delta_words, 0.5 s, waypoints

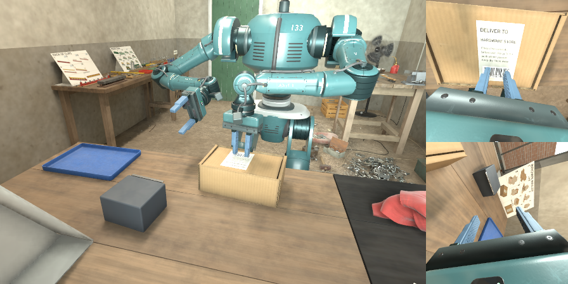R -111 269 781, -50 37 -78, -21 -93 -30, 80. L 89 340 703, 0 100 -1, -87 1 50, 29. Base. Camera 442, 0 40 91, 100 -1 0

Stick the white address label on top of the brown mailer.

R right 1 L down 11 away 1 tipaway 0 B500500500
